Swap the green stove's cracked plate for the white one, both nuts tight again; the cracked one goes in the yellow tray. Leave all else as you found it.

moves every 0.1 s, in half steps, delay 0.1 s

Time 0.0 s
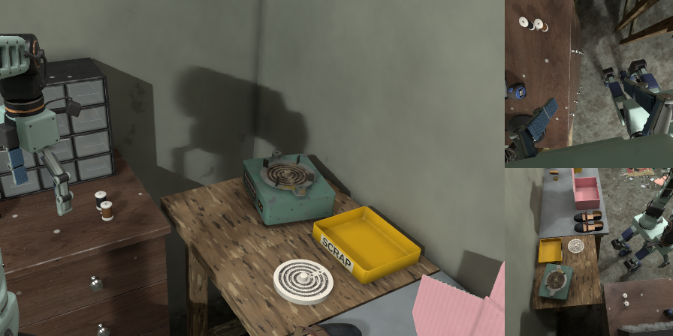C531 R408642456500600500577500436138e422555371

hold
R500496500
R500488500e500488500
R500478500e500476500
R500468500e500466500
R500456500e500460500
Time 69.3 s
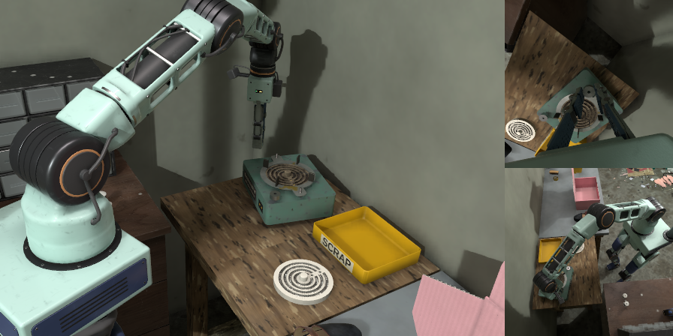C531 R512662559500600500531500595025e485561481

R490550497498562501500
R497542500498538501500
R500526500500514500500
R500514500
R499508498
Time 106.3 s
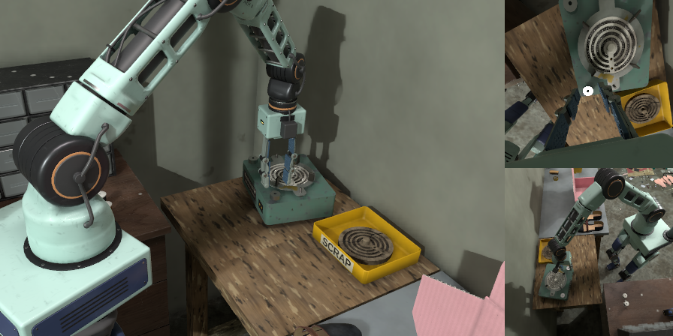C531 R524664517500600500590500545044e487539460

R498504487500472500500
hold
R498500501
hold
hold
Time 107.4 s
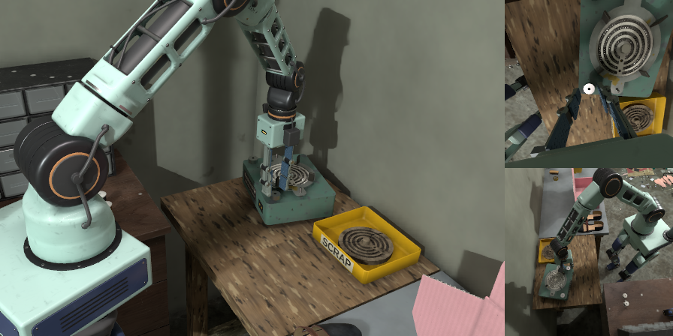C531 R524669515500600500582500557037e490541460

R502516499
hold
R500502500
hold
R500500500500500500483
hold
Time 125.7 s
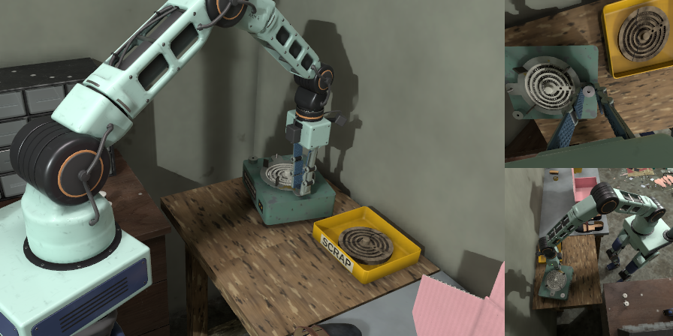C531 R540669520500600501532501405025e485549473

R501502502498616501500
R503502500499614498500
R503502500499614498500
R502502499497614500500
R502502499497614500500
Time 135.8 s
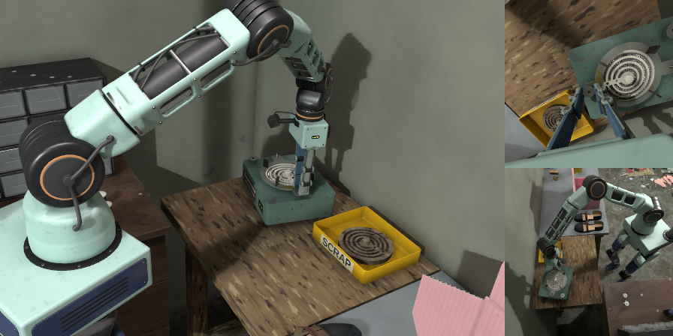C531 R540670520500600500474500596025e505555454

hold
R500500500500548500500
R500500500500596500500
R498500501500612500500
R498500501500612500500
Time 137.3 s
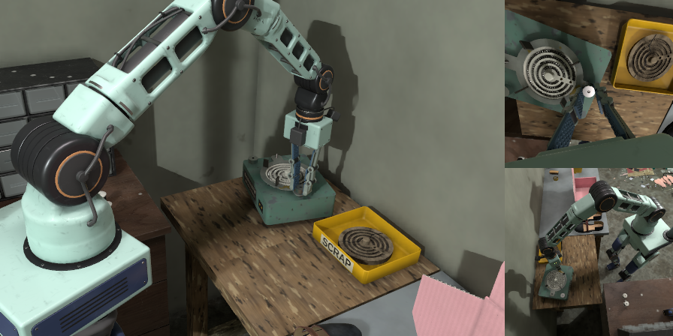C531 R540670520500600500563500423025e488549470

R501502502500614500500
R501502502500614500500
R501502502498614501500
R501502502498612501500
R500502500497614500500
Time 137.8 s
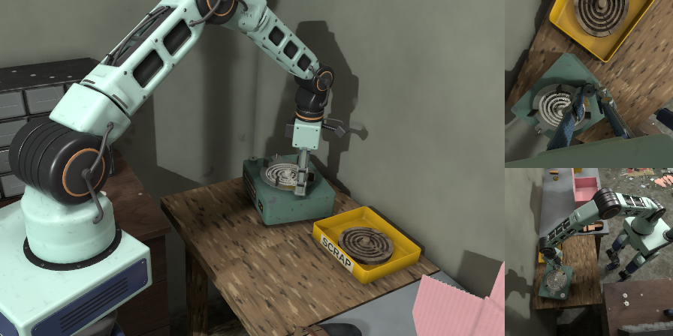C531 R540670520499600501462500408025e482551476

R500502500497608500500
R500502500497590500500
R500502500500568500500
R500502500500546500500
R500502500500532500500
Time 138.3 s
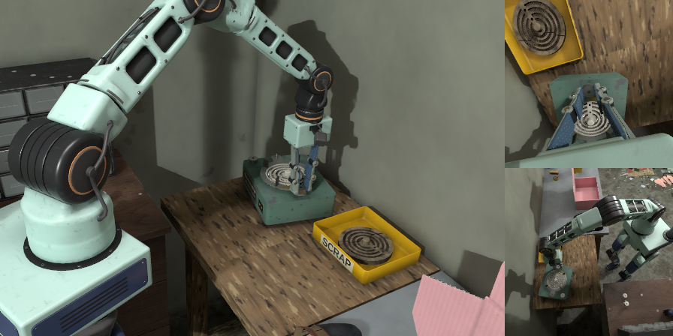C531 R540670520500600500410500456025e477552481

R500502500500518500500
hold
hold
R500502500498500501513
hold
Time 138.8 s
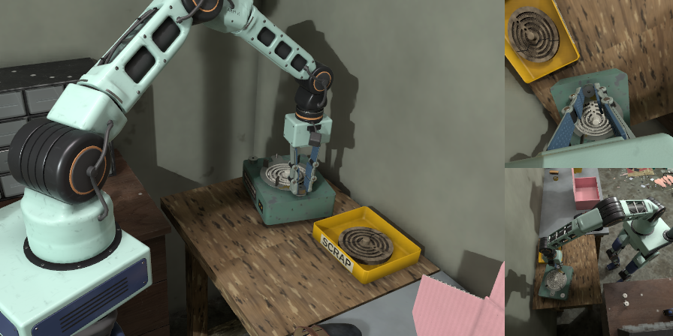C531 R540670520500600500406500465026e476553482

hold
hold
hold
hold
R500482500
R500466503500496500500
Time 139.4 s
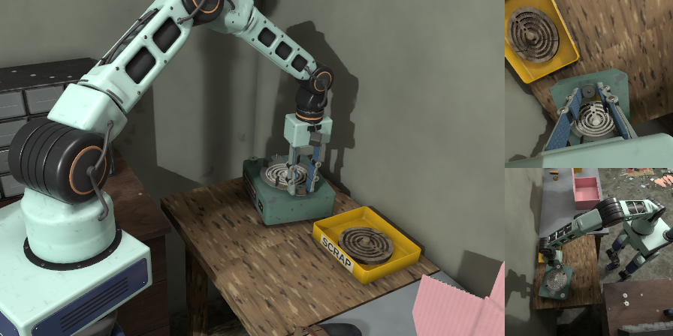C531 R540670520500600500406500465038e476552481

R494458509502474499500
R486462518500448500500
R476472531500420500500
R470486540500400500503
R468496544500394500500
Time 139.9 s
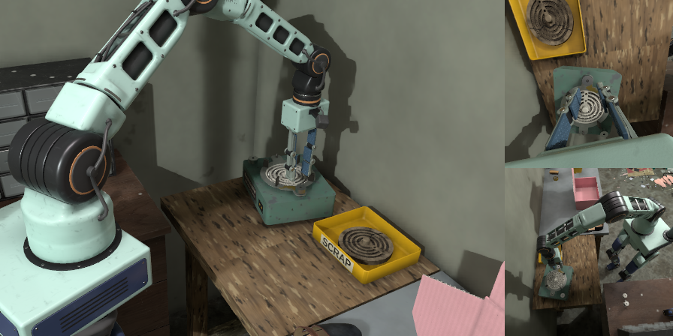C531 R537661524500600500426500433038e475548479

R466502545500390500500
R465506544500390500500
R466506545501390502500
R465506544501390502500
R467506542502390499500
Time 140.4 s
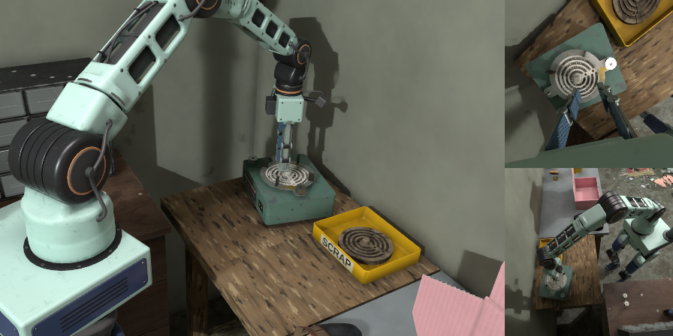C531 R527661537500600500529500404041e477550479

R466508545502390499500
R466508545501392502503
R466508545501388502500
R465506544500390500500
R467506542502394499500
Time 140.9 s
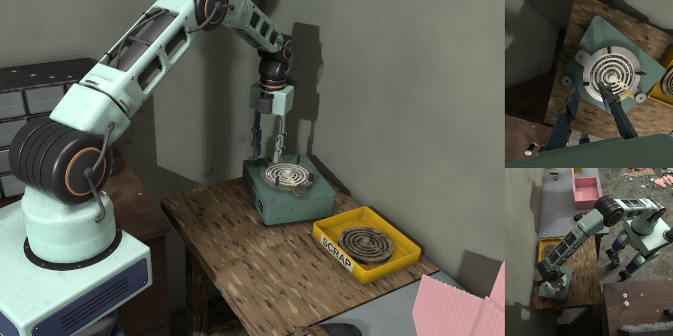C531 R518663549500600500598500478044e479555481

R468508541501402502500
R477506532501430502500
R484504522500464500500
R491500512502486499500
hold
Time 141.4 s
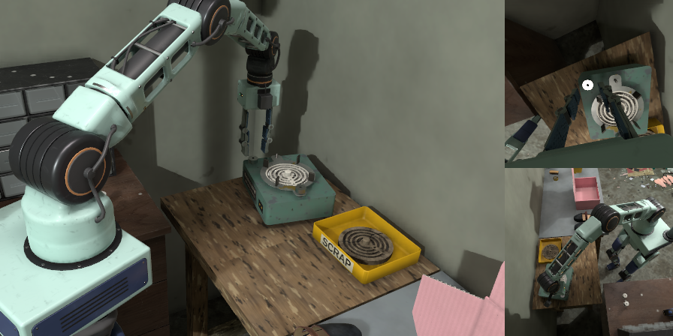C531 R512665558500600499592501540044e480560484

R500500500
hold
hold
hold
R500510500500504500497
R500522500500508500494
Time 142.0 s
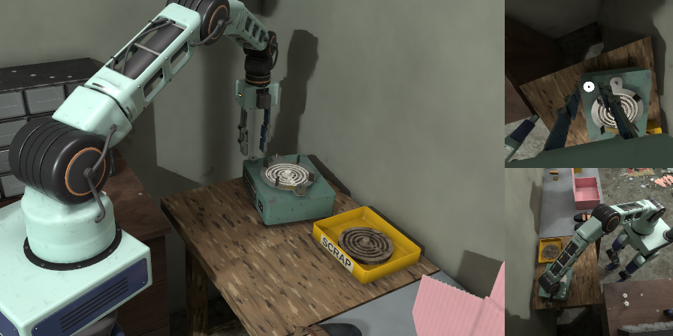C531 R511665558500600500591500541044e480560484

R500530500500508500500
R500528500500508500493
R500522500
R500516500
R500508500
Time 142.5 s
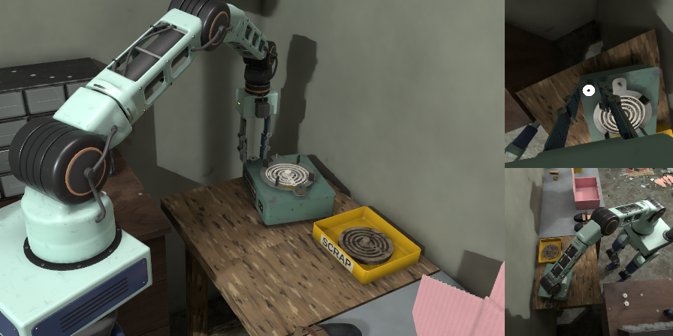C531 R511672558500600500594500535038e480564485

hold
R500500500500500500483
hold
hold
hold
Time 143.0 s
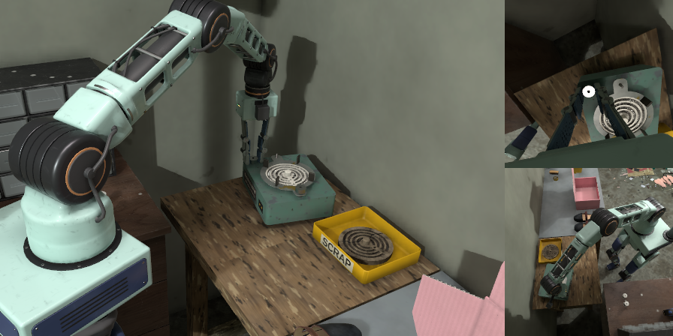C531 R511672558500600500594500535026e480564485

hold
R500500500500500500493
R500500500500500500504
hold
hold
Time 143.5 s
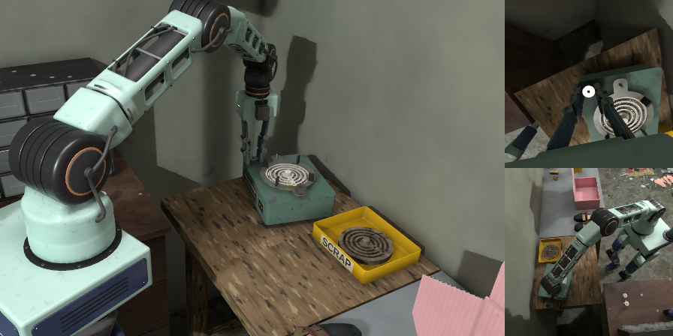C531 R511672558500600500594500535025e480564485

hold
hold
R500484500500488500500
R500466500500470500500
R504450502500440500500
R510448503500412500500
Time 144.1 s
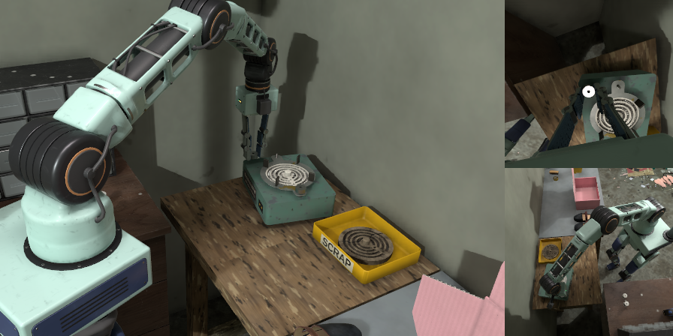C531 R511666558500600500582500557025e481561484

R521452504500404500500
R530464510500404500500
R542488513500400500500
R548514514500400500500
R548528514501400502500
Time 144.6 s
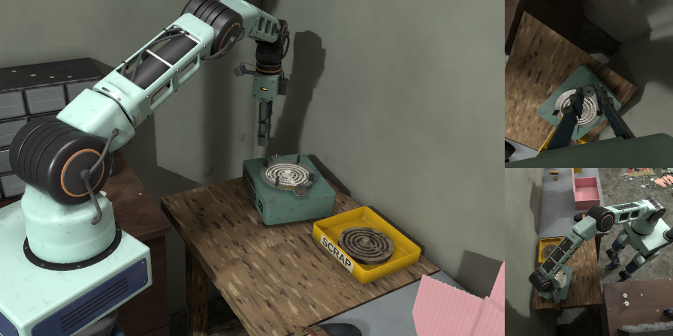C531 R520660561500600499503501600025e487568483

R541532514503408500500
R530526510502436499500
R519518506500464497500
R508508504
R503502500502496499500
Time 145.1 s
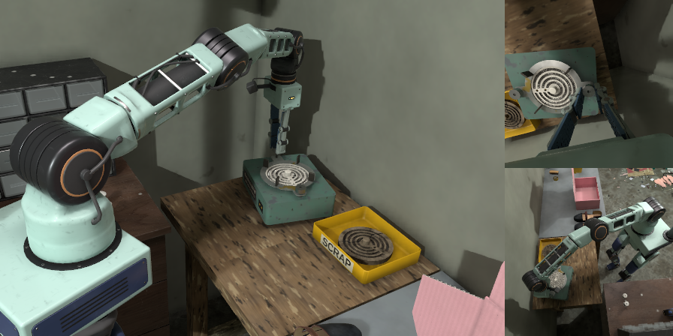C531 R528666563500600500453500588025e488582486

hold
R500498500500500500500
hold
hold
hold
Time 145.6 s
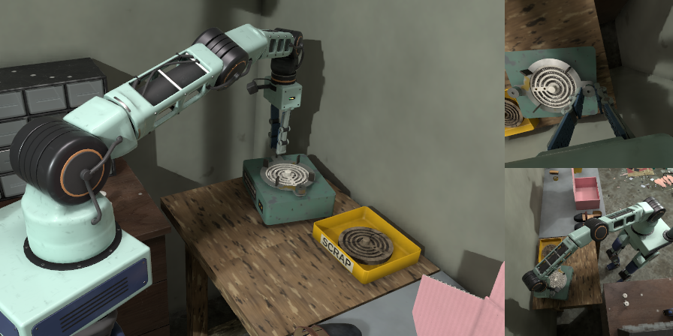C531 R528665563500600500453500588025e488581486

R500502500
R501504502
R501506502
R500508500
R500508500
R500510500
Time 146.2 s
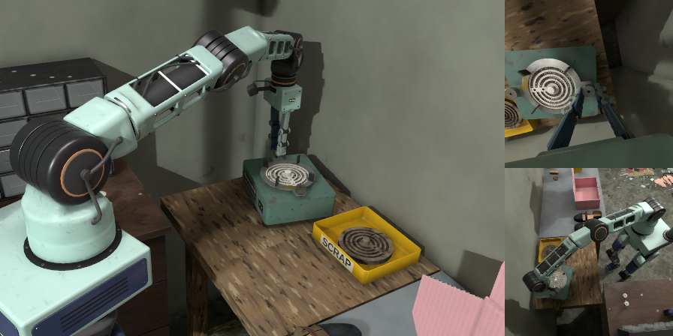C531 R528667563500600500453500588025e488582486

R500510500
R500510500
R500510500
hold
hold
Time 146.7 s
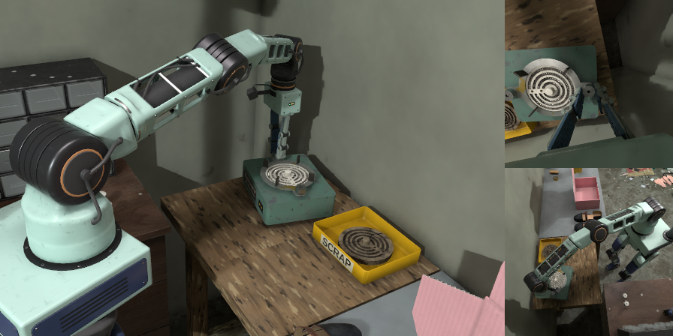C531 R528669563500600500453500588025e488584486

R498504501500548500500
R498504501500596500500
R498504501500614500500
R498504501498616501500
R498504501498616501500
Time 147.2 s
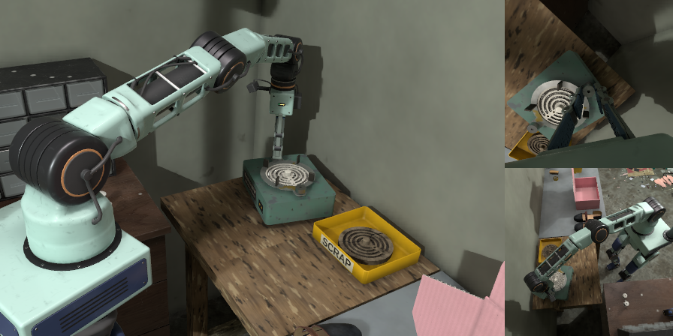C531 R528669563500600500529500596025e487583487

R500504503500616500500
R500504503500618500500
R500504503500618500500
R500504503500616500500
R501504504500616500500
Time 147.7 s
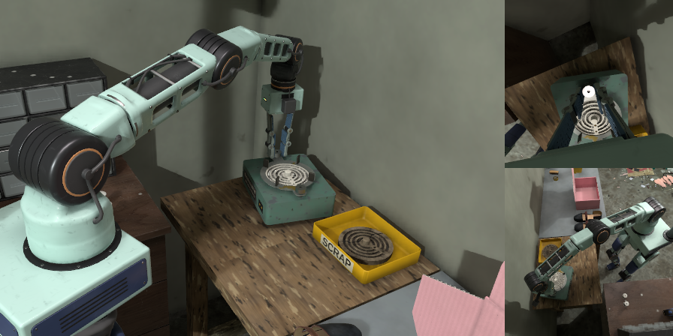C531 R528669563500600500598500519025e486581488

R501504504500618500500
R501504504500618500500
R502504503500616500500
R502504503500616500500
R502504503500618500500
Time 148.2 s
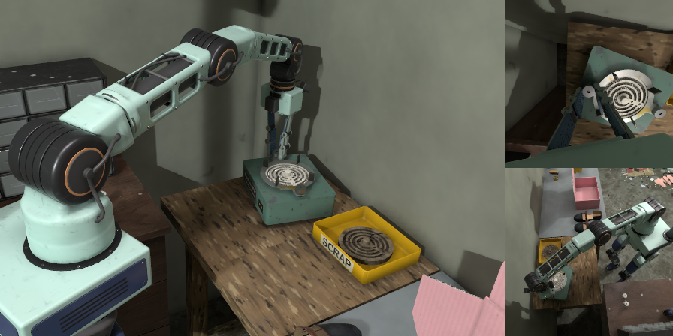C531 R527669563500600500570500429025e484581489

R502504503500618500500
R504504502500618500500
R504504502500618500500
R504504502499618498500
R503504500499616498500
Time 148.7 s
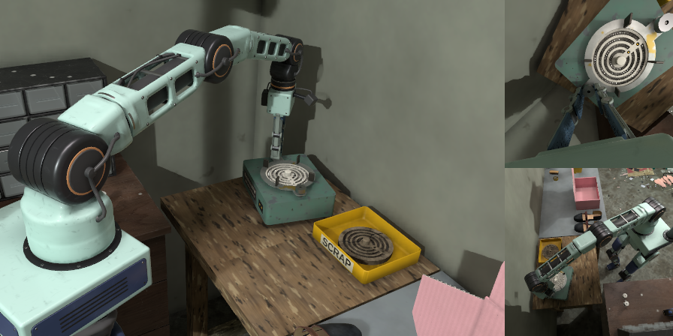C531 R527669563500600500459500409025e481582490

R503504500499618498500
R503504500500618500500
R503504500498618501500
R503504500497610500500
R502504499499568498500
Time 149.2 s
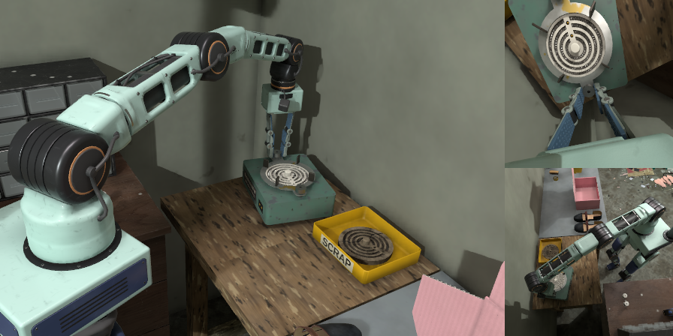C531 R527669563500600500401500483025e480582491

hold
R502504499500504500500
hold
hold
R502502499500494500510
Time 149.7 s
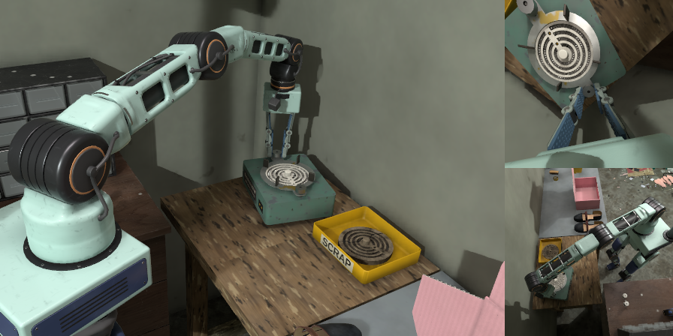C531 R527669563500600500400500503025e479582492

R502502499500478500500
R502502499500440500500
R498500501500402500500
R500498500500386500500
R500500500500384500500
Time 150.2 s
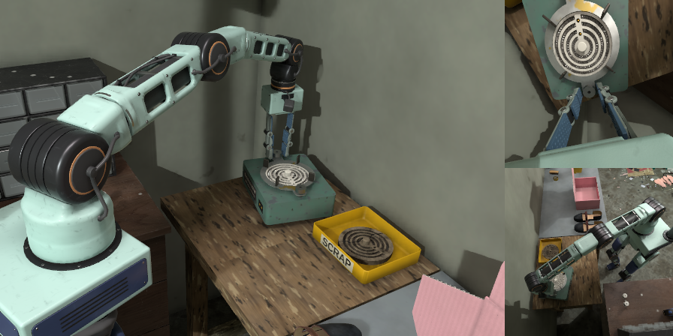C531 R528670563500600500419500442035e480582491

R500500500502380499500
R500500500502380499500
R500498500500382500500
R500500500500382500500
R498500501500382500500
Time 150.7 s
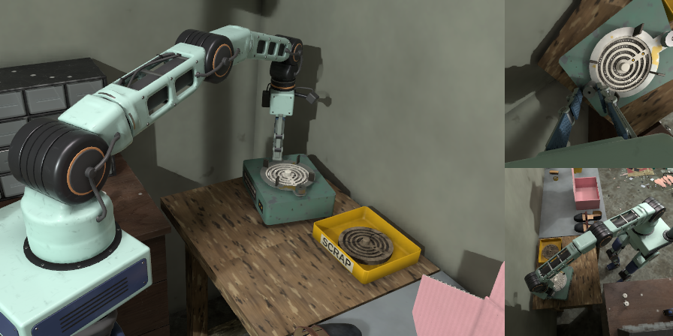C531 R528670563500600500506500400035e482581490

R500500500500380500500
R500500500500382500500
R500502500500384500500
R500500500500384500500
R500500500500380500500
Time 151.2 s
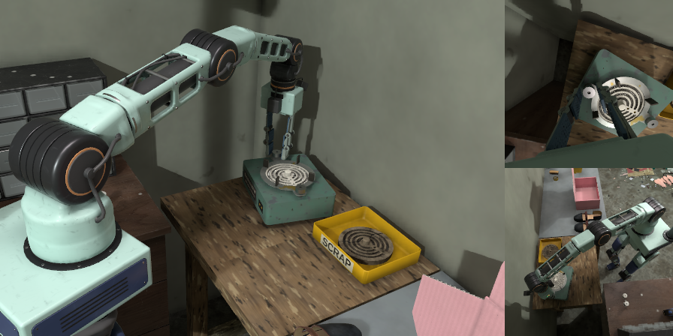C531 R528670563500600500596500472035e484582489

R500500500500380500500
R500500500500380500500
R500500500500382500500
R500500500500384500500
R500500500501380502500
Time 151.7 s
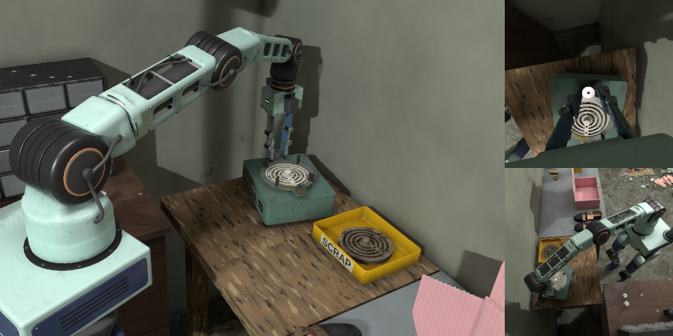C531 R528670563500600500567500575035e486583488

R500500500501382502500
R500500500502380499500
R500500500502386499500
R500498500500410500500
R500500500500434500485
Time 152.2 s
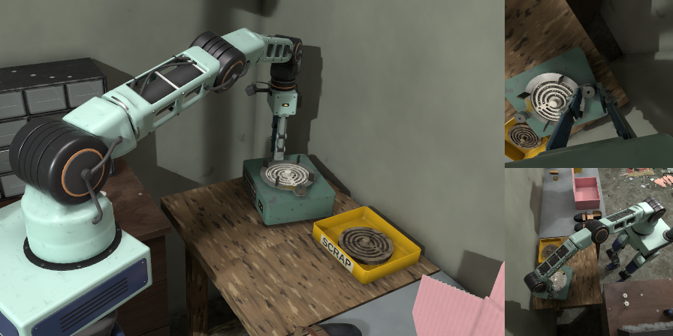C531 R528670563500600500476500597035e487583487

R501502502500462500500
R500500500500492500500
R498500501500542500500
R500500500500590500500
R498500501500612500493
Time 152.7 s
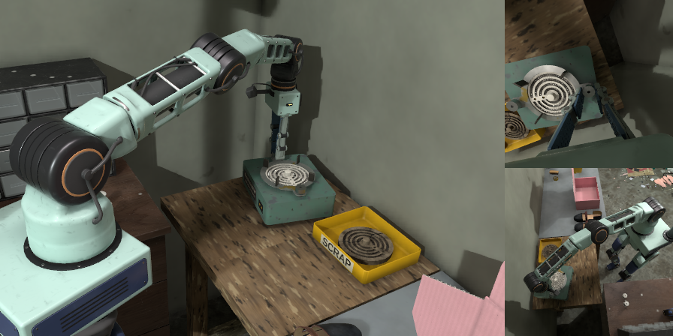C531 R528670563500600500475500597025e487584487

R498500501500616500504
R500500503500618500500
R500500503500614500500
R500500503500614500500
R500500503498614501500
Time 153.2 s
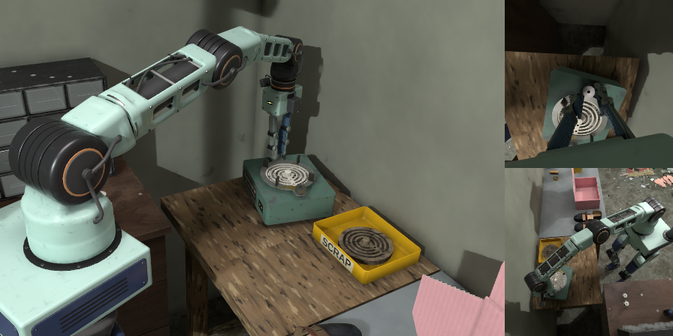C531 R528670563500600500582500558025e486582488

R500500503498614501500
R500500503500614500500e500500503
R500500503500616500500
R501500502500616500500
R502500503500616500500
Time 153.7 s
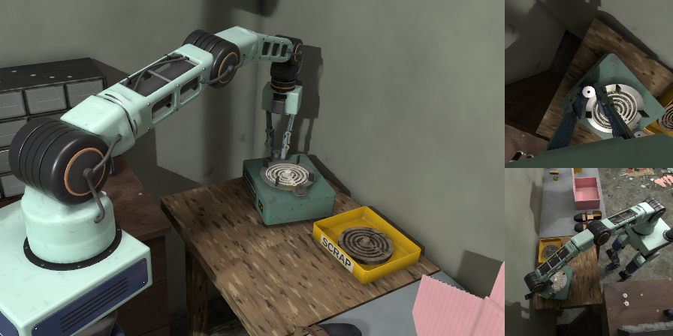C531 R527670563500600500593500465025e485582489

R502500503500616500500
R502502503500616500500
R501502502499614498500
R501502502499618498500
R501500502499616498500
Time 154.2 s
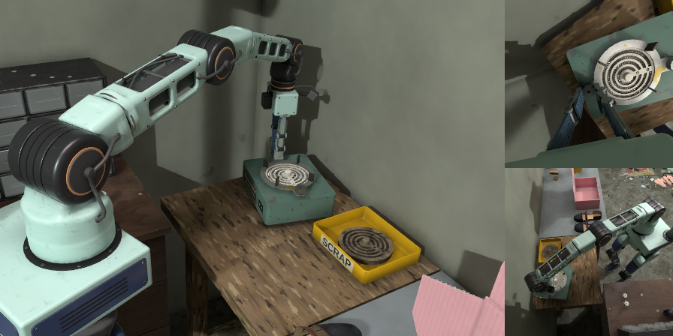C531 R527670563500600500500500400025e482581490

R503502500499614498500
R503502500500616500500
R503502500500614500500
R503502500497614500500
R503502500497614500500
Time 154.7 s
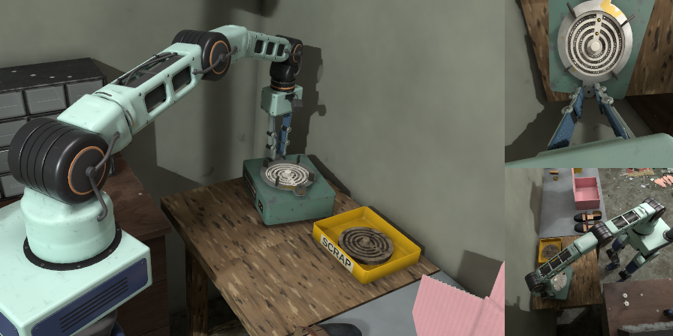C531 R527670563500600500412500453025e480582491

R503500500500608500500
R502500499500566500500
R502500499500524500500
hold
hold
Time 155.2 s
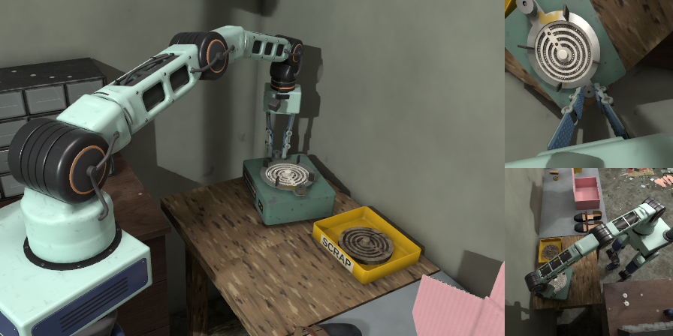C531 R527670563500600500400500503025e479582492

R500500500500492500510
R500500500500478500500
R500500500500440500500
R500502500500402500500
R500502500500384500500
